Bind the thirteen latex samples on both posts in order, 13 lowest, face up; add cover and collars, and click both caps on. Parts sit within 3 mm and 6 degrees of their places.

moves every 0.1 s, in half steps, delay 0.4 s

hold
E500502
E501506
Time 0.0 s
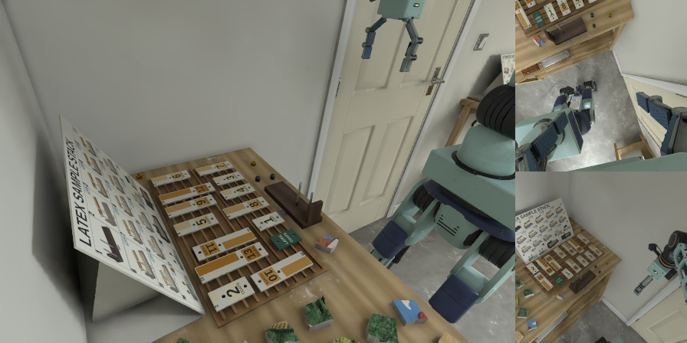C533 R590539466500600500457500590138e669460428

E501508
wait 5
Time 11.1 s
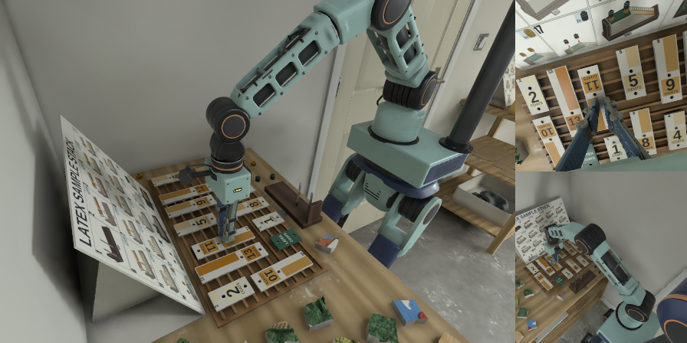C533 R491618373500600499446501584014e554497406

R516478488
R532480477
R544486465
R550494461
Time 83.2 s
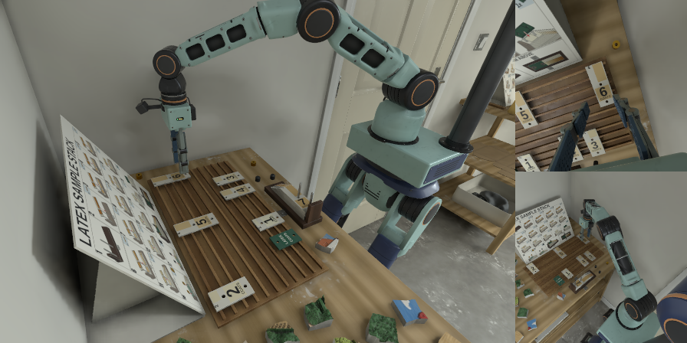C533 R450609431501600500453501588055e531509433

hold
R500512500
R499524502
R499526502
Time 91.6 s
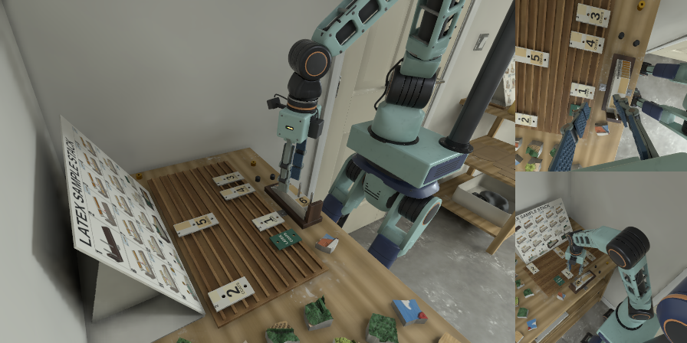C533 R526595399500600501547499588055e590468421

R431516482499460502500
R433516483499462502500
R433516483497462501500
R434518481497462501500e451540487
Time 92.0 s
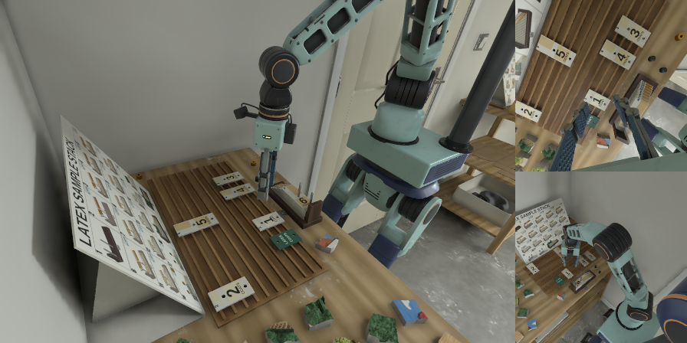C533 R511599394501600501520499598055e579474414

R434518481499462502500e453542488
R434518481499462502500
R433518483499462502500
R439522486499464502500
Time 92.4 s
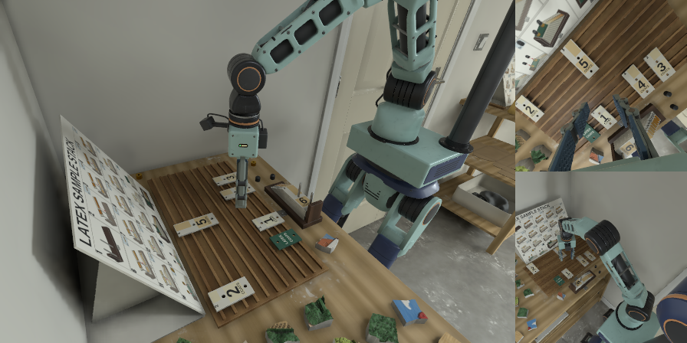C533 R498602391501600501494499600055e567482411

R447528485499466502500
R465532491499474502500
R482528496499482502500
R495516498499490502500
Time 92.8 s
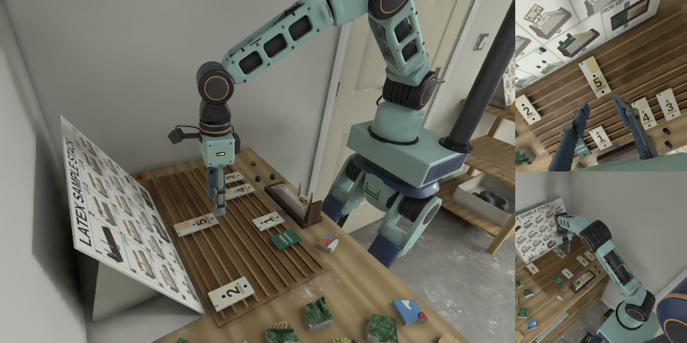C533 R482607386501600500462500593055e555492409

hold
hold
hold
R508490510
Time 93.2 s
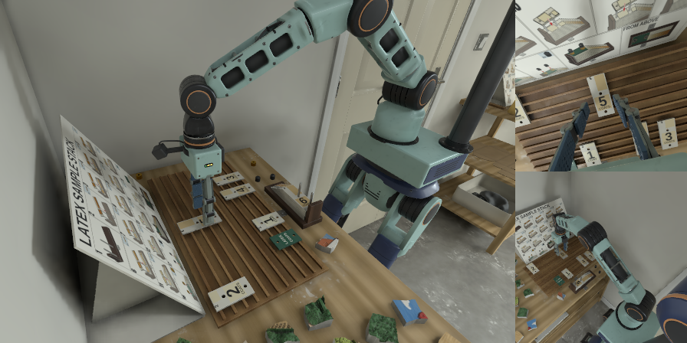C533 R475613385501600500446500584055e548500409

R516484518
R514496517
R508512510
R503514503
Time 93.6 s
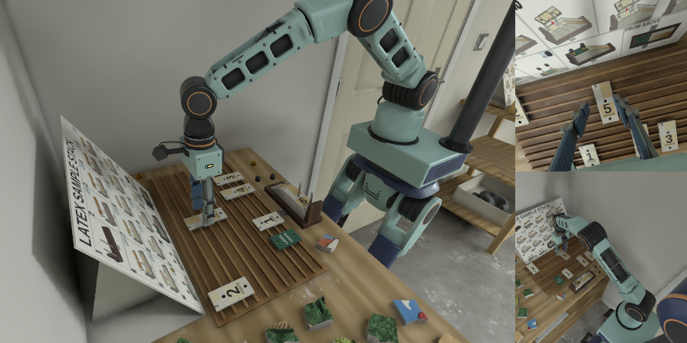C533 R475613385500600500446500584055e548500409

hold
hold
hold
R500502500
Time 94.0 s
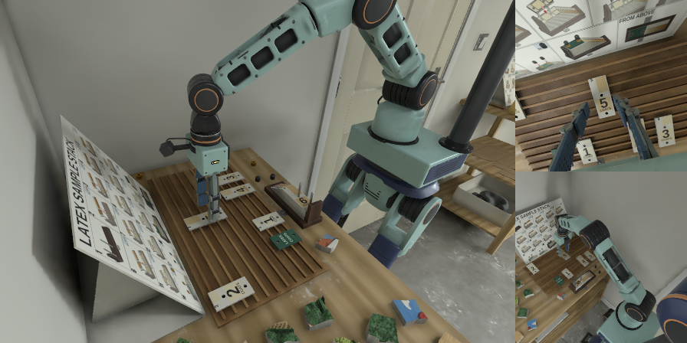C533 R478613388500600500446500584055e550497411

hold
R500500500
hold
R501502503
R508512510
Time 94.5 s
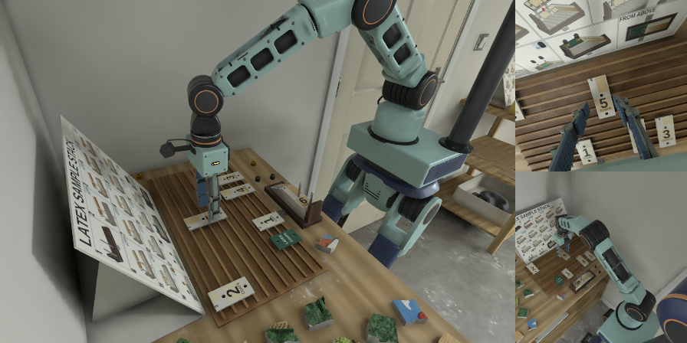C533 R478613388500600500446500584055e549497411

R516522518
R511524514
R505522504
hold
R500506500
hold
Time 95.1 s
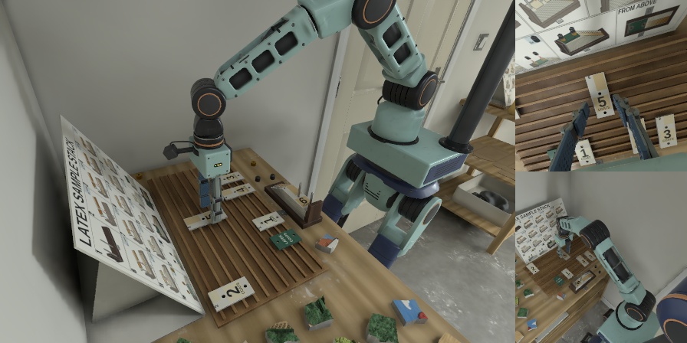C533 R480616390500600500446500584055e550497411

R500500500500500500477
hold
hold
hold
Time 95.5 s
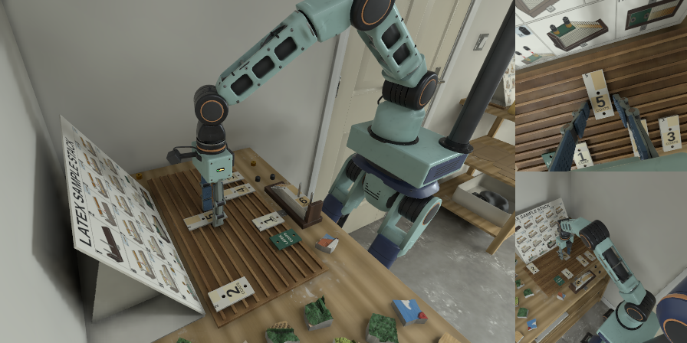C533 R480619390500600500446500584055e549498411

hold
hold
hold
hold
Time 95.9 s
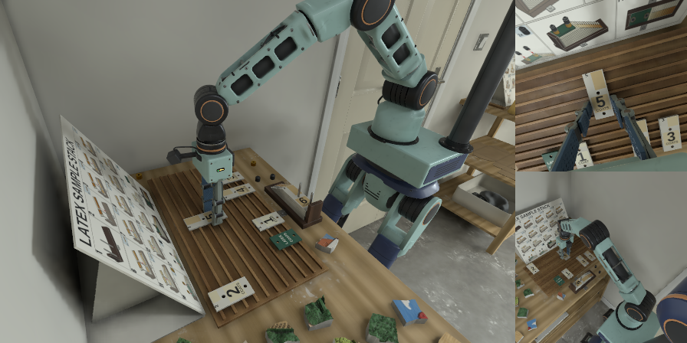C533 R480619390500600500446500584041e549498411

R504480502500506500500
R510462502500514500500
R524456504500524500500
R534460507500534500500
R542468510501538498500
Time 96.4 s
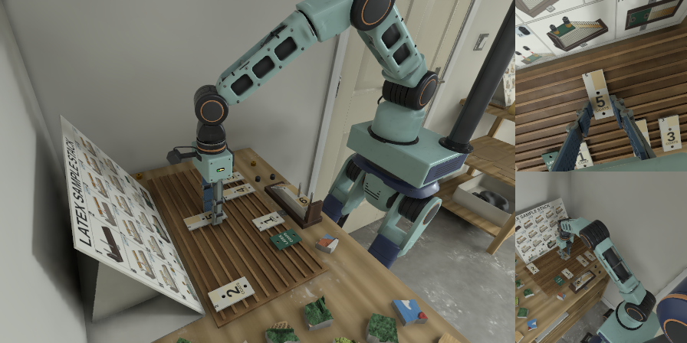C533 R480619390500600500446500584041e549498411

R548476511501538498500
R550480511501536498500
R550480511500536500500
R550482511500538500500e545472496
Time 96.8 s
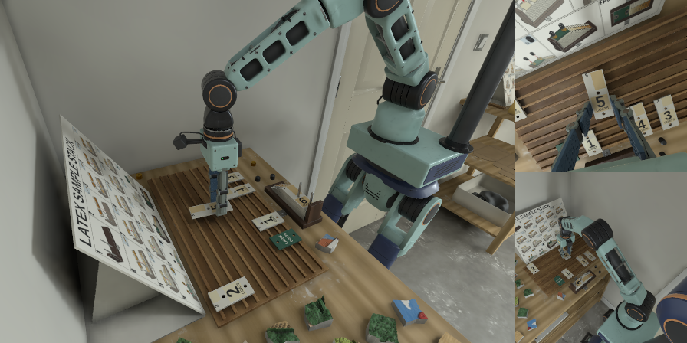C533 R485610392499600500461500592041e555491412

R552482510501538498500
R552480510501538498500
R549480513501538498500
R549482513501538498500
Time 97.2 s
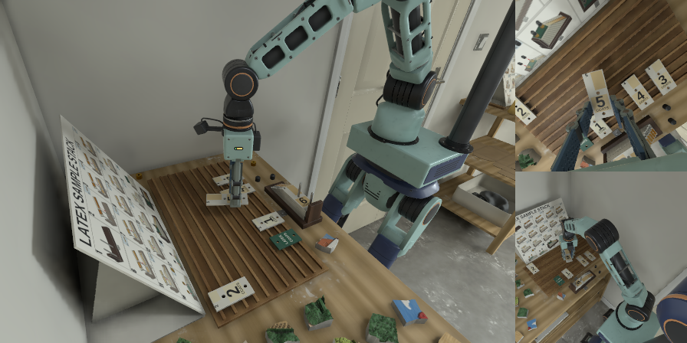C533 R495605394499600500489500599041e564483412

R550482511501538498500
R550482511501536498500
R550482511500536500500
R552482510500538500500
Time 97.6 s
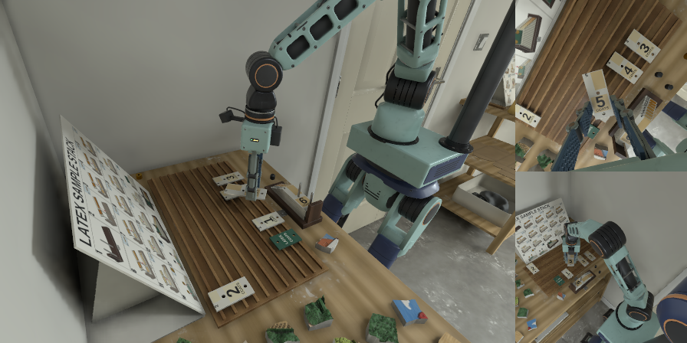C533 R506601397499600500518500598041e574477413

R552484510501538498500
R553486513501538498500
R553488513501538498500
R554490511501538498500
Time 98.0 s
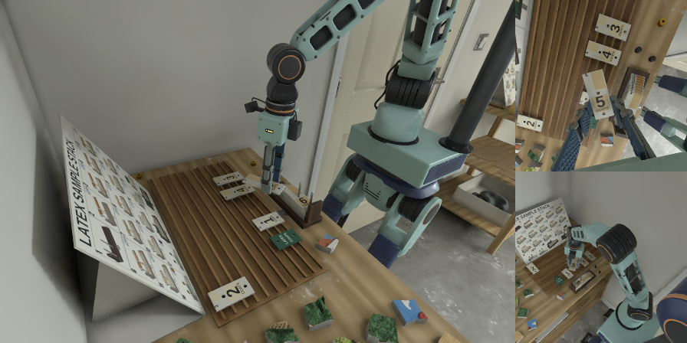C533 R517597400499600500545500589041e584471416

R550494511501536498500
R542496510501530498500
R532496508501522498500
R516498503
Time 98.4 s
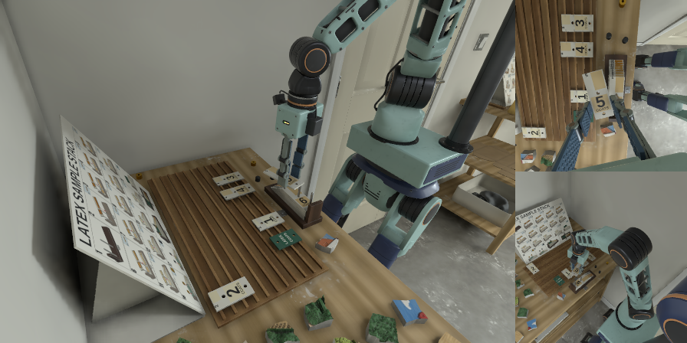C533 R527594402499600500566500575041e593467422

R506500501502504501500
hold
R500500500500500500500
hold
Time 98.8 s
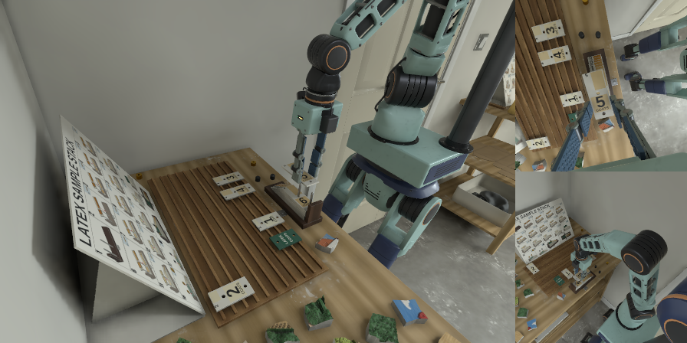C533 R538593405500600500583500556041e598464428

hold
R503512493
R508526488
R507528490
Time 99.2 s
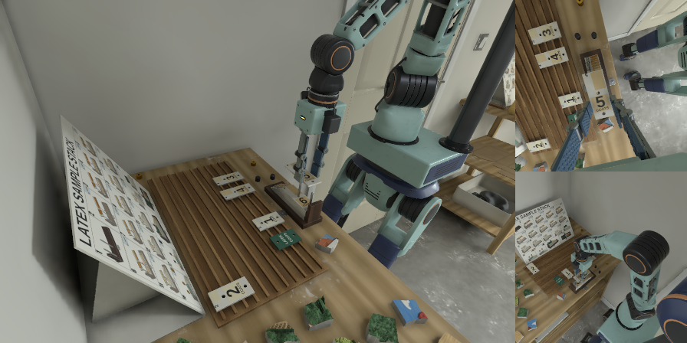C533 R539593405500600501584500554041e599463429

R502522496e497508477
R500520500
R500522500
R500528500
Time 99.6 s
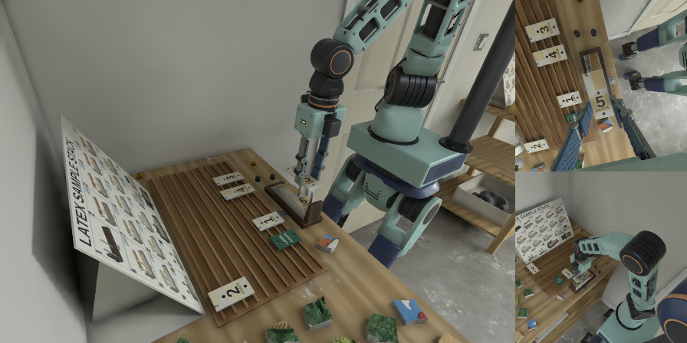C533 R539595403500600501584499554041e598464426

R500534500
R500538500
R500538500
R500528500
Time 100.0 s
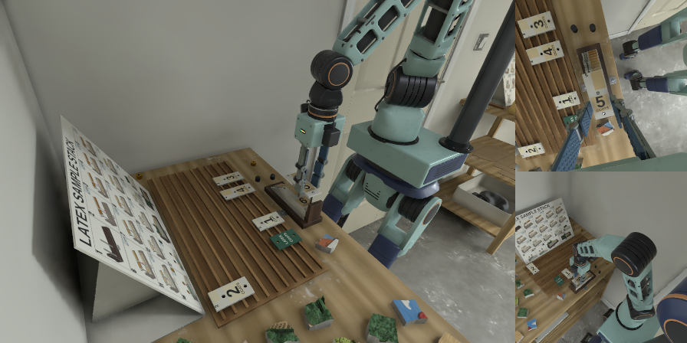C533 R540600403500600501584499554041e597466421

R500516500
R500506500
hold
hold
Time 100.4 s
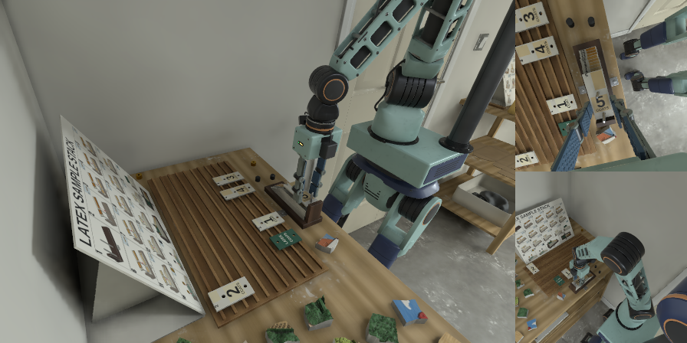C533 R540608403500600501584499554041e593470415

R500500500500500500514
hold
hold
hold
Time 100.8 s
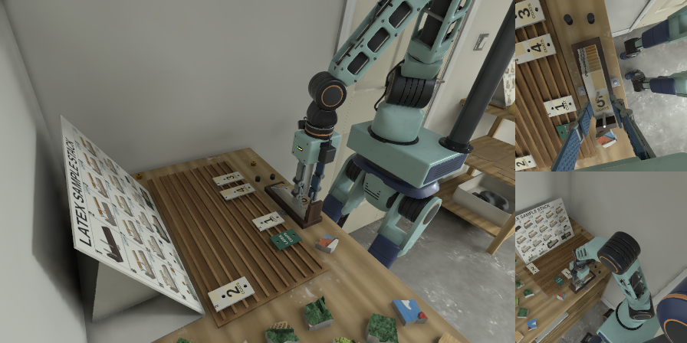C533 R540610403500600501584499554041e592470414

hold
hold
R500480500500494500500
R500460500500484500500
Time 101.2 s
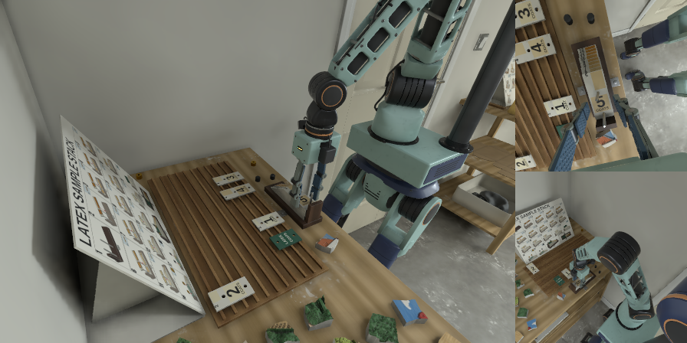C533 R540610403500600501584499554055e592470414

R502450501500474500500
R499450502500466500500
R489452504500464500500
R479458508500462500500
R467474516501462498500
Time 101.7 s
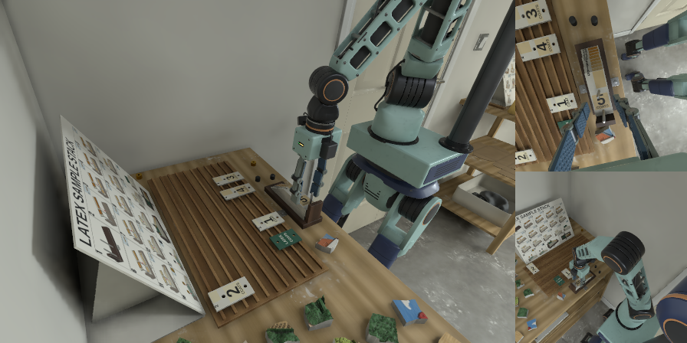C533 R540606403500600501581500559055e594468418

R458490521501464498500
R451498522500462500500
R451502522500462500500
R451508522502462501500
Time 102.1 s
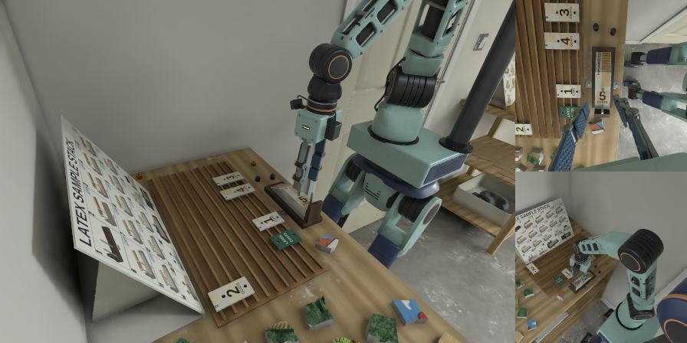C533 R538596404499600500562500578055e596464427

R452514520500462500500
R454518519500464500500
R455520522499464502500
R456520520499462502500
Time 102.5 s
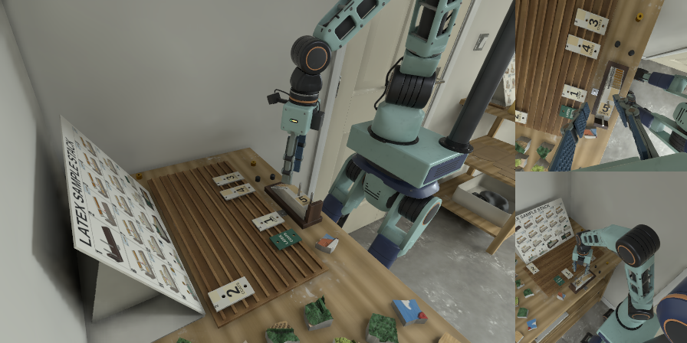C533 R529594408500600500541500591055e590466426

R456522520499462502500
R456522520500462500500
R456522520500462500500
R456522520499464502500
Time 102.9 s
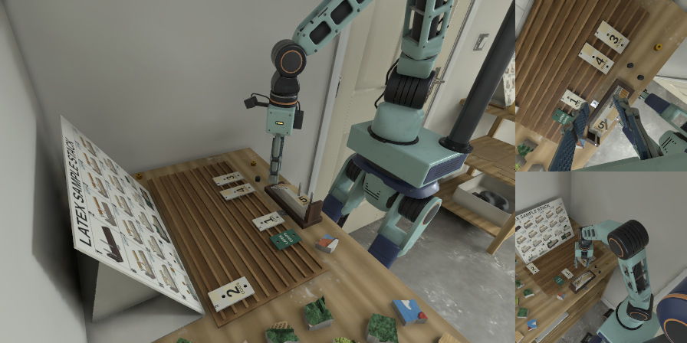C533 R519598412501600501514499599055e581469424

R456524520499464502500
R459530519499462502500
R467534516502464501500
R478532510502470501500e470522498
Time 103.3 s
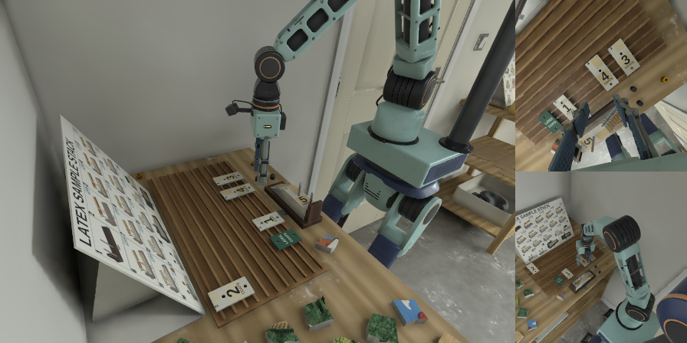C533 R508603416501600500482500598055e571473423

R489526504499478502500e481514498
R497516503499488502500
hold
R500500500500500500500
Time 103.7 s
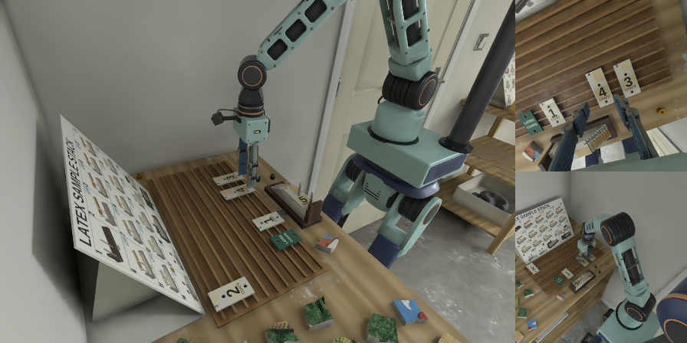C533 R499609420501600500455500589055e562478425

hold
R500502500
R498514499
R496524498
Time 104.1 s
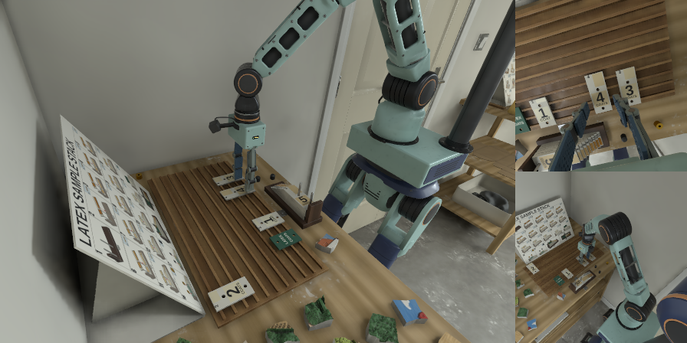C533 R498613421500600500446500584055e559480424

R496524498
R498520499
R501512498
hold
hold
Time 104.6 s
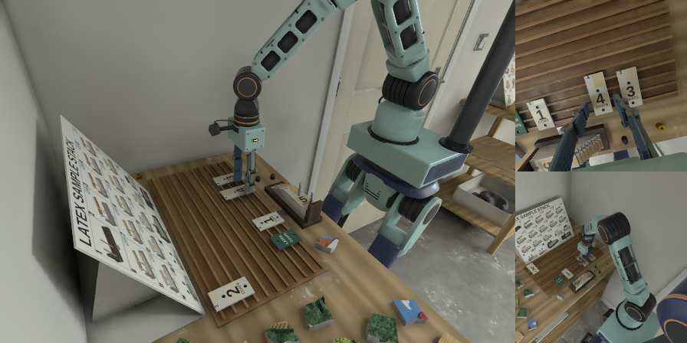C533 R498616421500600500446500584055e557482424

R500500500500500500477
hold
hold
hold
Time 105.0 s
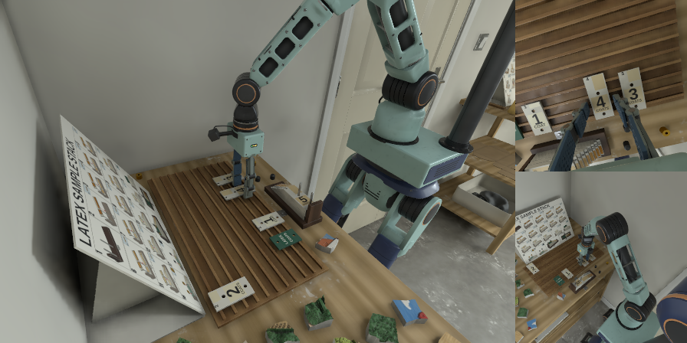C533 R497619420500600500446500584055e556483423

hold
hold
hold
hold
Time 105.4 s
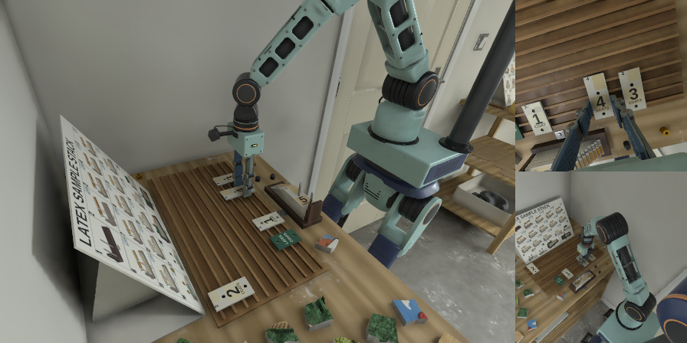C533 R497619420500600500446500584041e556483423

R503482499500504500500
R507466499500512500500
R513458495500524500500
R519464493500532500500
R525466489500536500500
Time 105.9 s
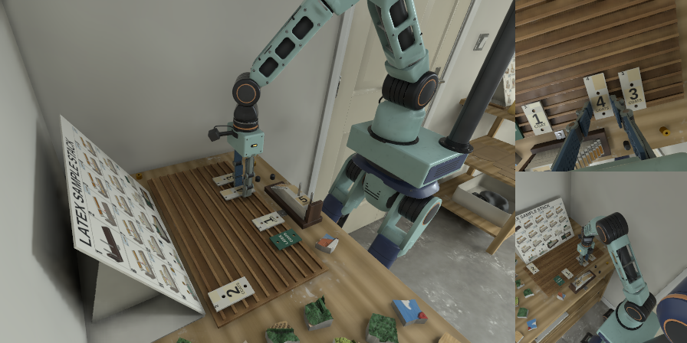C533 R498618421500600500447500585041e556483423

R529470489500538500500
R532474488501538498500
R533478486501536498500
R535478485500538500500
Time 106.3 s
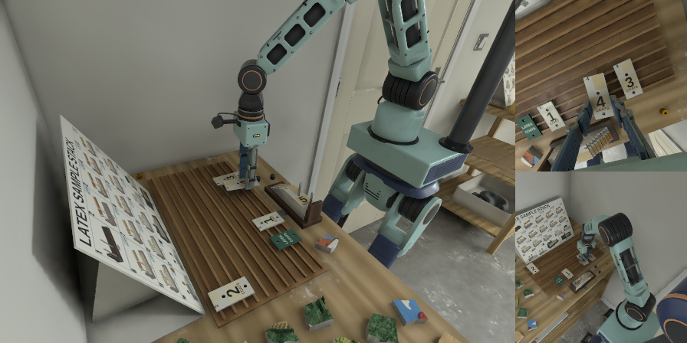C533 R501610419500600500464500593041e562479423

R534478487500538500500
R534476487500536500500
R533478486499536497500
R533478484499538497500
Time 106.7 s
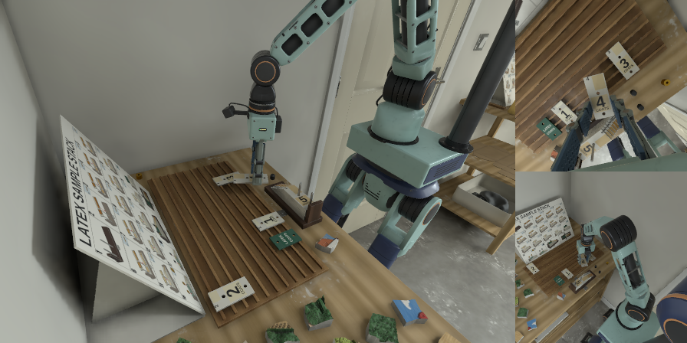C533 R508604417500600500491500600041e570474422

R535480485501538498500
R537480486500536500500e542488499
R537482486500536500500e539488502
R537486486501536498500
